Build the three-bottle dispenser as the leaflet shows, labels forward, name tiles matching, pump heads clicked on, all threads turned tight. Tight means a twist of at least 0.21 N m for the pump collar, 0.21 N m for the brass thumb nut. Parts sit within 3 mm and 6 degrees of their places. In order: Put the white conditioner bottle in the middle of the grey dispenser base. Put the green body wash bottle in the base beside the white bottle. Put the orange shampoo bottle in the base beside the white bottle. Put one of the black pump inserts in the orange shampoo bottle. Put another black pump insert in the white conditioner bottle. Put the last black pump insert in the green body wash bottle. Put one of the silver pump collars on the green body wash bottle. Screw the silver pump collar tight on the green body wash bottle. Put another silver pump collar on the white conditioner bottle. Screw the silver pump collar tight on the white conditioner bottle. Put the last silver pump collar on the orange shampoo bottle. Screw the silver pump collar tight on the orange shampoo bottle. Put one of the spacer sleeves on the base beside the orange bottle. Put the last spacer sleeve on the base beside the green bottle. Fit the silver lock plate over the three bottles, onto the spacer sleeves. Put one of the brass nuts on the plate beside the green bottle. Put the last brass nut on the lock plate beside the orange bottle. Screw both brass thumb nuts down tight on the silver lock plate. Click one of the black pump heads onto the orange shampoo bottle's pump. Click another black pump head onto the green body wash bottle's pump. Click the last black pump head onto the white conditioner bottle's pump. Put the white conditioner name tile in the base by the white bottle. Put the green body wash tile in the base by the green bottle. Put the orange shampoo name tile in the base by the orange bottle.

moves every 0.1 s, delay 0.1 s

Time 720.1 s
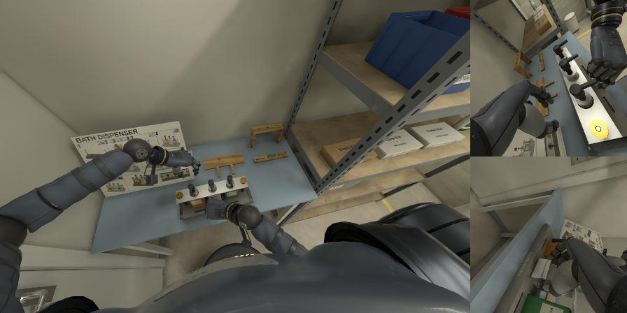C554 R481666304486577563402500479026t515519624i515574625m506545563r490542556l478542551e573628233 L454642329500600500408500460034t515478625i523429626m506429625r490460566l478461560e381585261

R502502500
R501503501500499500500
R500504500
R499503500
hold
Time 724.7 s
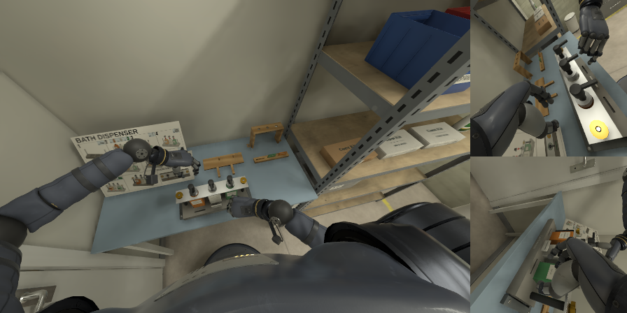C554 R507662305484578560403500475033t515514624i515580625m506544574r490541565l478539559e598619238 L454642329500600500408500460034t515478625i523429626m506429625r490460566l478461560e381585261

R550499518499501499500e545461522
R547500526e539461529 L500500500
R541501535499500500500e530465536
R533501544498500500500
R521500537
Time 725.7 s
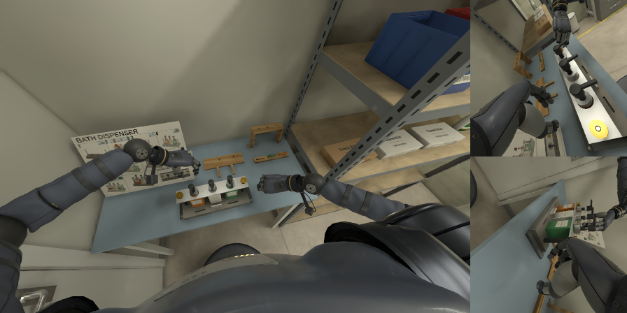C554 R536662326486580558403501476033t515514624i515580625m506543574r490541566l478539559e624594261 L454642329500600500408500460034t515478625i523429626m506429625r490460566l478461560e381585261

hold
hold
R500500500
hold
hold
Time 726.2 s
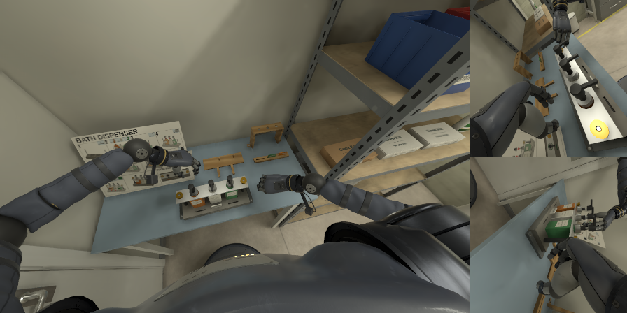C554 R536662326486580558403501476033t515514624i515580625m506543574r490541566l478539559e624594260 L454642329500600500408500460034t515478625i523429626m506429625r490460566l478461560e381585261

hold
hold
R499500500e495509490
Re489519479
R500500499e485524474
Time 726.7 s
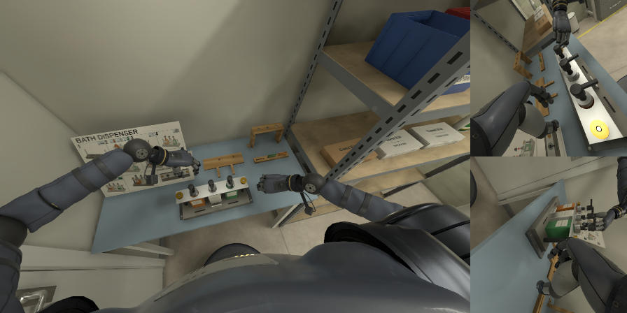C554 R536662326486580558403501476033t515514624i515580625m506543574r490541566l478539559e623596258 L454642329500600500408500460034t515478625i523429626m506429625r490460566l478461560e381585261

Re481525473
R500500500500500500500e477526473
Re474526474
R500500500e470526475
Re467525477
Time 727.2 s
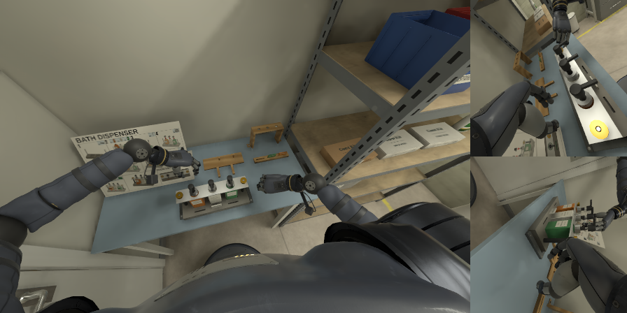C554 R536662326486580558403500476033t515514624i515580625m506543574r490541566l478539559e612609244 L454642329500600500408500460034t515478625i523429626m506429625r490460566l478461560e381585261

Re464523479
Re461522482
Re458520484
Re459518488
Re473511494
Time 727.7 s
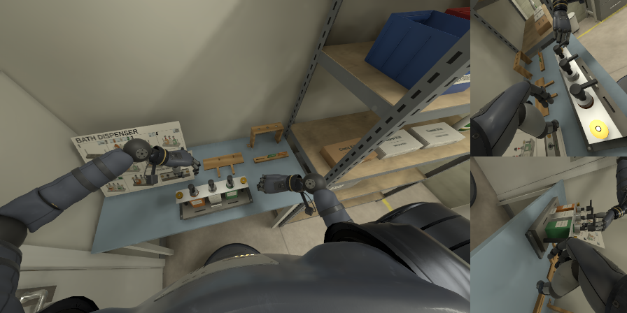C554 R536662326486580558403500476033t515514624i515580625m506543574r490541566l478539559e591622233 L454642329500600500408500460034t515478625i523429626m506429625r490460566l478461560e381585261

hold
hold
R502500504
R508500522499500500500
R514501542e503505542
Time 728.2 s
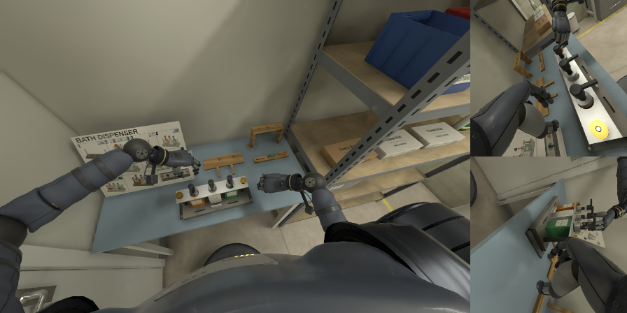C554 R537662328486580558403500476033t515514624i515580625m506543574r490541566l478539559e585625232 L454642329500600500408500460034t515478625i523429626m506429625r490460566l478461560e381585261

R517502553e501504550
R517502554499501500500e502501551
R517501552498501500500e501498551
R517500550
R515501546
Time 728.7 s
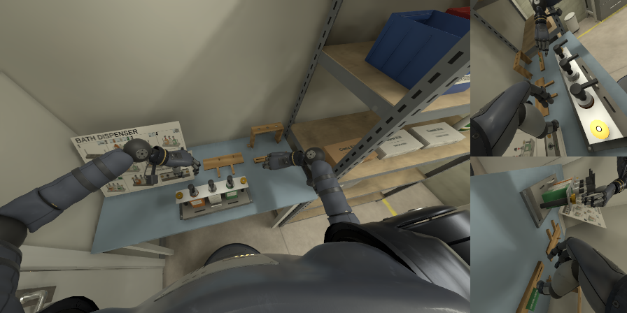C554 R546663356486582556403500477033t515514624i515580625m506543574r490541566l478539559e586626258 L454642329500600500408500460034t515478625i523429626m506429625r490460566l478461560e381585261

R513504540
R511508531
R507510521
R503506510500501500500
hold
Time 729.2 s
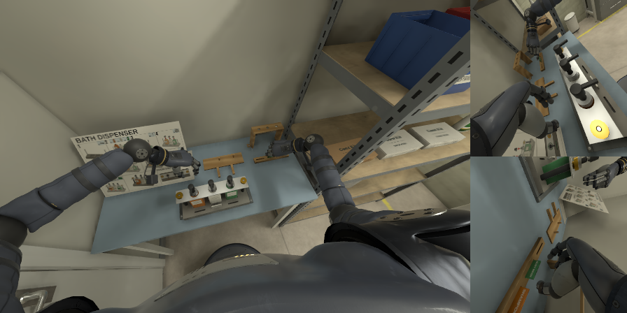C554 R552667374486582556403500477033t515514624i515580625m506543574r490541566l478539559e585622277 L454642329500600500408500460034t515478625i523429626m506429625r490460566l478461560e381585261

hold
R500500499
R500502500
R501508501
R501513501500499499500
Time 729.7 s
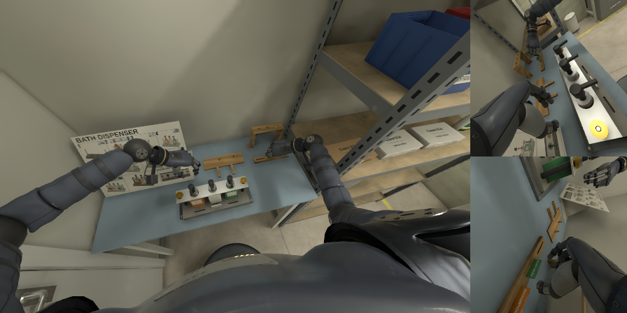C554 R552667374487582556403500477033t515514624i515580625m506543574r490541566l478539559e584622278 L454642329500600500408500460034t515478625i523429626m506429625r490460566l478461560e381585261

R501514500
R501512499
R500507499
hold
hold
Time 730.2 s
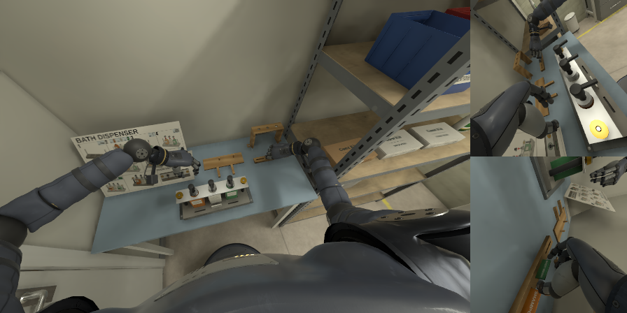C554 R552673374487582556403501477032t515514624i515580625m506543574r490541566l478539559e583622279 L454642329500600500408500460034t515478625i523429626m506429625r490460566l478461560e381585261

hold
hold
R500499500
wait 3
Rt500508500i500492500
Rt500512500i500488500
Ri500489500
Rt500501500i500498500
Rt500505499i501494499m500500498r500500498l501500499
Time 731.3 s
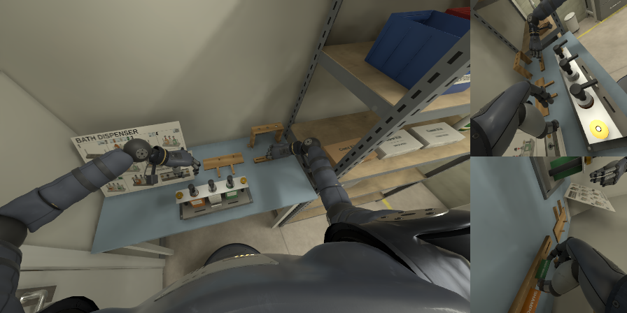C554 R552673374487582556403501477026t515518625i514575626m506543574r490541566l478539559e583622279 L454642329500600500408500460034t515478625i523429626m506429625r490460566l478461560e381585261

Rt501509498i502490498m500500497r500500497l501500497
Rt501511498m500500497
Rt501513498i501487498m500500497r500500497
Rm500500497r500500497l501501498
Rm500500497l501501498
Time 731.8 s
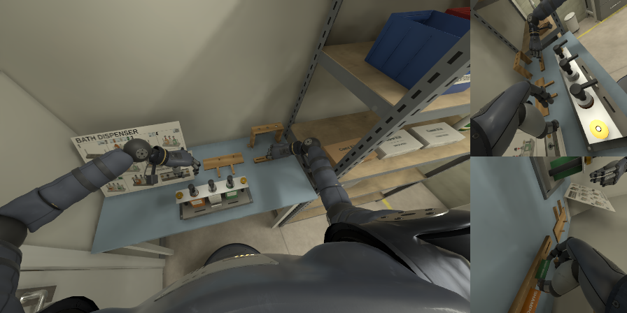C554 R552673374487582556403501477025t515518624i515574625m506543570r491540562l479539556e583622279 L454642329500600500408500460034t515478625i523429626m506429625r490460566l478461560e381585261

Rm500500497r500500497l500501498
R499492497
R497479493m500500497r499500497l500500498
R491475482
R482481467m500500497r500501498l500501498e501509469
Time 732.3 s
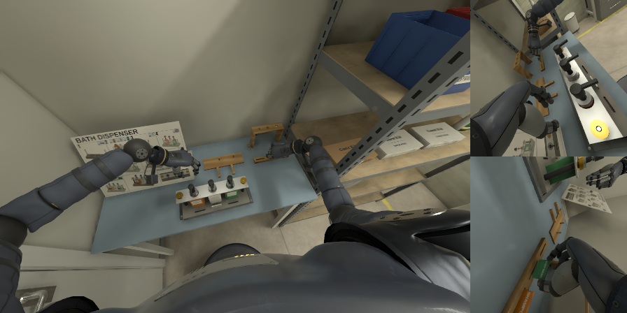C554 R551667372487582556403501477025t515518624i514574626m506543566r490540558l479540553e584622277 L454642329500600500408500460034t515478625i523429626m506429625r490460566l478461560e381585261

R475490456
R473496452
R473500451m500501499r499501499l500501499
R475501450
R479500448e495502452
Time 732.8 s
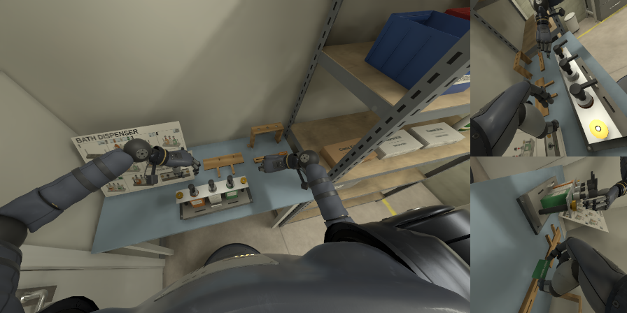C554 R538663347487582556403501477026t515518624i514574626m506544563r490542557l478542551e584627256 L454642329501600500408500460034t515478625i523429626m506429625r490460566l478461560e381585261

R485500447e496498450
R490500445e499493448
R494500444e501488447
R488498450e496487453
R473496460e496489467
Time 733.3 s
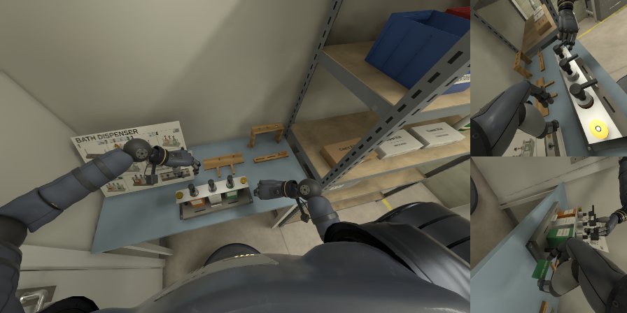C554 R531663317487582556403501477026t515518624i514574626m506544563r490542556l478542551e583624227 L454642329501600500408500460034t515478625i523429626m506429625r490460566l478461560e381585261

R459494474e494496487
R450493490e492506508
R458493499e493509517
R480496501
hold
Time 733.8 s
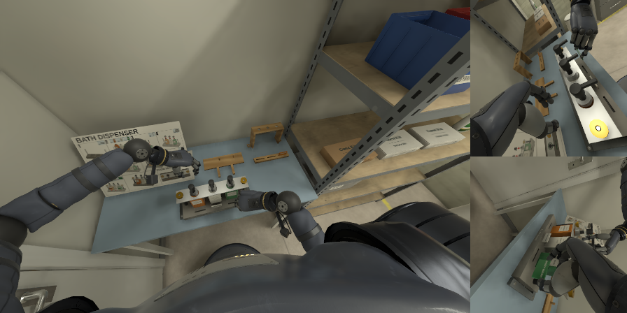C554 R510660308487582556403501477026t515518624i514574626m506544563r490542556l478542551e580623222 L454642329501600500408500460034t515478625i523429626m506429625r490460566l478461560e381585261

hold
hold
hold
R500501501
R500502501
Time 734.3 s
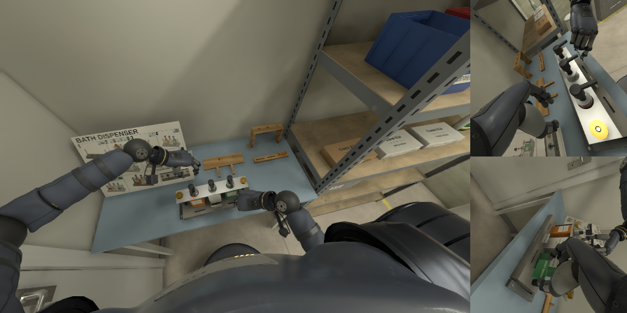C554 R510660308487582556403501477026t515518624i514574626m506544563r490542556l478542551e579624223 L454642329500600500408500460034t515478625i523429626m506429625r490460566l478461560e381585261

hold
hold
hold
R482501501e498505511
R466504502e494509520
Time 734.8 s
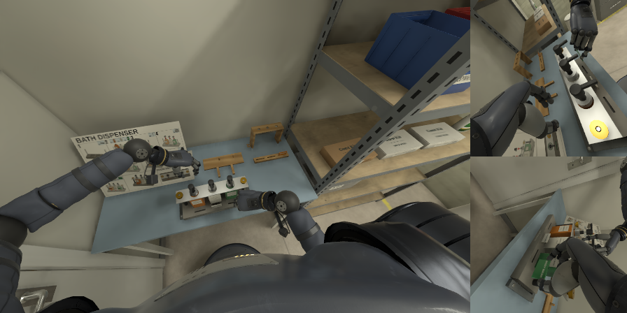C554 R509660308487582556403501477026t515518624i514574626m506544563r490542556l478542551e579624223 L454642329500600500408500460034t515478625i523429626m506429625r490460566l478461560e381585261

R472512502e497506518
R486518501
R496512500
hold
R500500499
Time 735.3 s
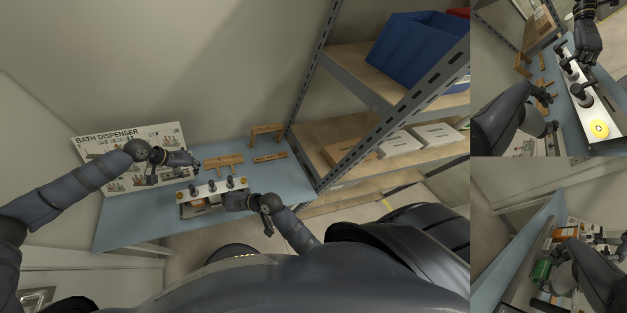C554 R499666309487582556403501477026t515518624i514574626m506544563r490542556l478542551e578626229 L454642329500600500408500460034t515478625i523429626m506429625r490460566l478461560e381585261

hold
R500501500500499500500
R501501499
R501501497501498500500
R501502497
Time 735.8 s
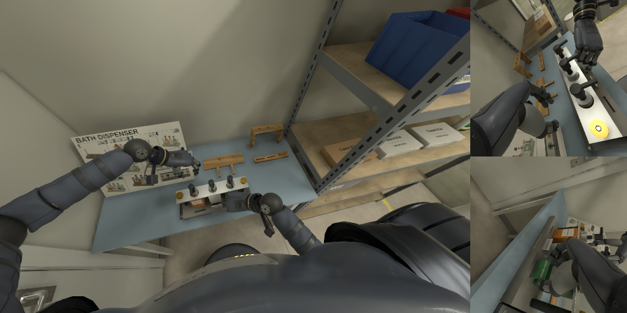C554 R499666308486582556403501475026t515518624i514574626m506544563r490542556l478542551e578626230 L454642329501600500408500460034t515478625i523429626m506429625r490460566l478461560e381585261

R501503499
R500504500
R500504501
hold
R500500500
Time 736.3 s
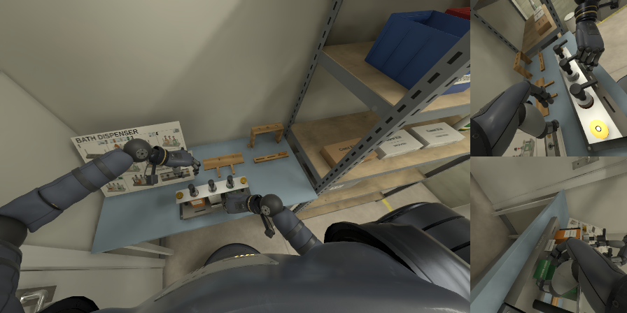C554 R499668308486581556403501474026t515518624i514574626m506544563r490542556l478542551e579626230 L454642329500600500408500460034t515478625i523429626m506429625r490460566l478461560e381585261

hold
hold
hold
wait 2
R500499499
hold
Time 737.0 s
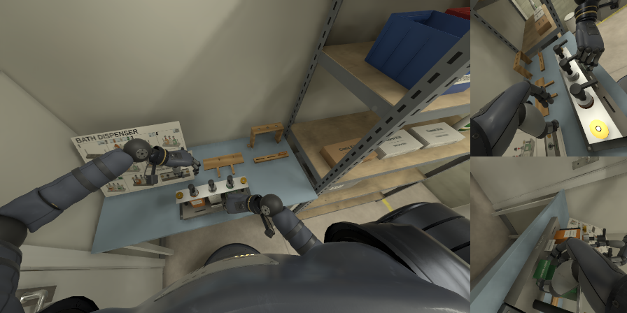C554 R499668308486581556403501474026t515518624i514574626m506544563r490542556l478542551e579626230 L454642329500600500408500460034t515478625i523429626m506429625r490460566l478461560e381585261

R500500500
Rt499513498m500501500r500501499
hold
R500501500
R500503500
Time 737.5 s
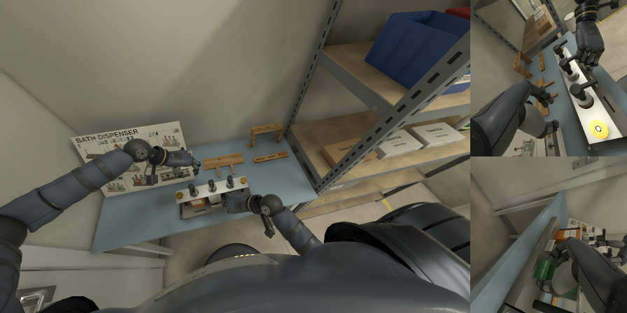C554 R499668308486581556403501474026t514518624i514574626m506545563r490543556l478542551e579626230 L454642329500600500408500460034t515478625i523429626m506429625r490460566l478461560e381585261

R500503500t502512498
R500503500
R500503500
R500503501
R500502500
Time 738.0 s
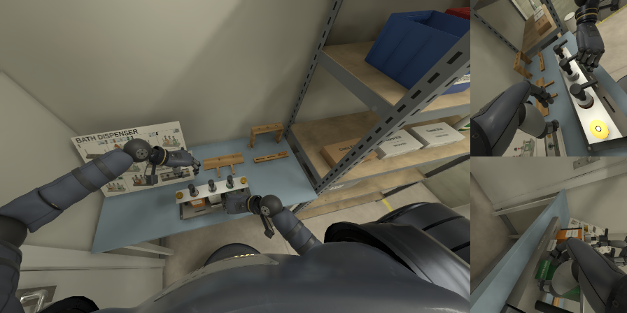C554 R499669308486581556403501474026t514518624i514574626m506545563r490543556l478542551e579626230 L454642329500600500408500460034t515478625i523429626m506429625r490460566l478461560e381585261

hold
hold
hold
Rt500506499i501494499
Rt500501500i500499500
Rt500499500i500502500
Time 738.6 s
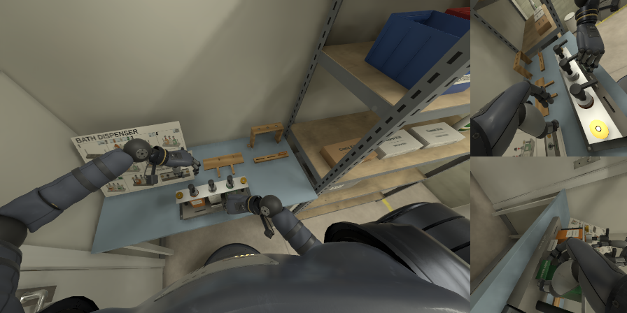C554 R499670308486581556403501474027t514518624i514574626m506545563r490543556l478542551e579626230 L454642329500600500408500460034t515478625i523429626m506429625r490460566l478461560e381585261

Rt500497500i500503500
Rt500496500i500504500
Rt500495500i500505500m500499503r500499502l500499501
Rt500498500m500499506r500498506l500500503
Rt501500500i501502500r500499505l500499504
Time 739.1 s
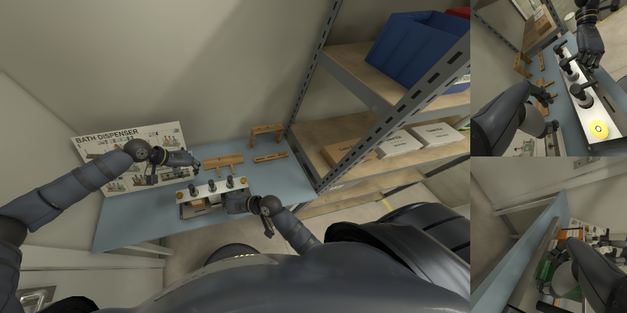C554 R499670308486581556403501474034t514513624i514580626m506545564r490542557l478541551e579626230 L454642329500600500408500460034t515478625i523429626m506429625r490460566l478461560e381585261

R503494498m500500506r500499503l501497504
R509484493m500500505r500499505l501498505
R522481493i500499500m500499505r500499505l501498503e518491490
R537487498500501499500l501499502
R547493504500501498500l500500502
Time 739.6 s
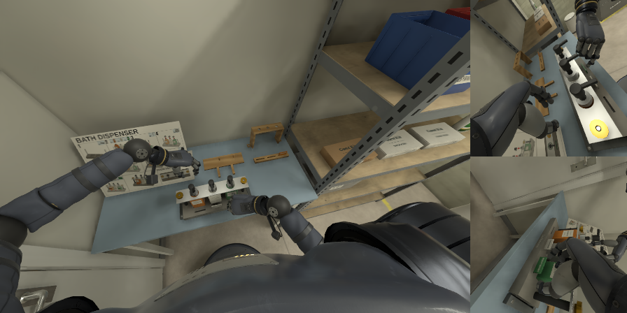C554 R506664306486581556403501475033t515513624i515581626m506544573r490540565l479539558e584624228 L454642329501600500408500460034t515478625i523429626m506429625r490460566l478461560e381585261

R550496512500500498500e541480507
R547498521500500498500e535482514
R541500530e528487522
R534500538501501498500
R526500545501501497500
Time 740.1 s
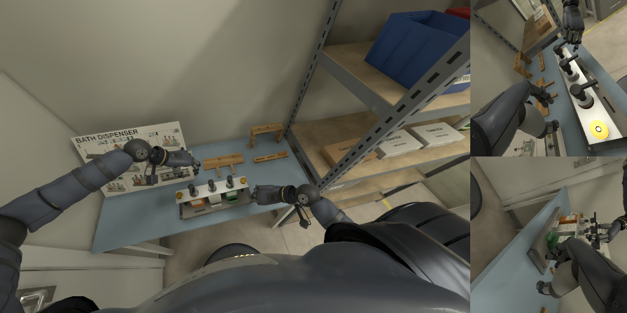C554 R531662317489582557403504475033t515513624i515580626m506543574r490540566l478539560e603614233 L454642329500600500408500460034t515478625i523429626m506429625r490460566l478461560e381585261

R520500549
R516500551500500498500e497505541
R514500551500500498500
R515500550500501498500
R519500548500501498500
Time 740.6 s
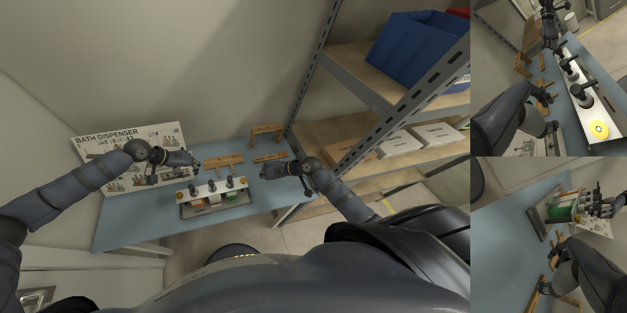C554 R541663344493582557403508476033t515513624i515580626m506543574r490540566l478539560e605615254 L454642329500600500408500460034t515478625i523429626m506429625r490460566l478461560e381585261

R523500545500500498500
R521500534
R511500516
hold
hold
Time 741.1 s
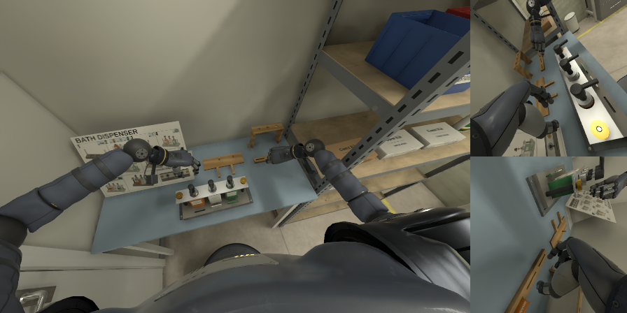C554 R550663361494582557403510476033t515513624i515580626m506543574r490540566l478539560e603614270 L454642329500600500408500460034t515478625i523429626m506429625r490460566l478461560e381585260

hold
hold
Re491508496
Re479517492
Re472520491
